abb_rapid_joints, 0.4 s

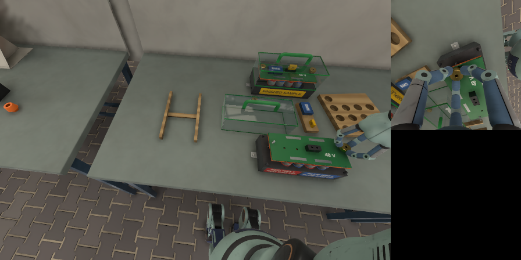R joints 38 3 113 8 55 -169, 305 -236 967, -1 0 -100, -60 80 0, 20, tips 0 -15 146, 15 9 146, -18 10 146. Torso joints 184. Base. Camera 45 218 1417, 50 6 -86, 12 -99 0
MoveAbsJ [37.9,3.2,113.5,7.7,55.3,-168.8], vmax, fine, tool0;
g_MoveTo 19.5;
Set_thumb [0.0,-15.0,146.1];
Set_index [15.4,9.2,145.7];
Set_middle [-17.5,10.3,145.8];
Set_torso [183.5];
Set_base [0.0,0.0,0.0];

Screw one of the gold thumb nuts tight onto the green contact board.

MoveAbsJ [37.9,3.0,113.8,7.9,55.2,-139.3], vmax, fine, tool0;
g_MoveTo 4.7;
Set_thumb [0.0,-6.0,142.1];
Set_index [2.6,4.3,139.8];
Set_middle [-3.5,1.3,138.8];
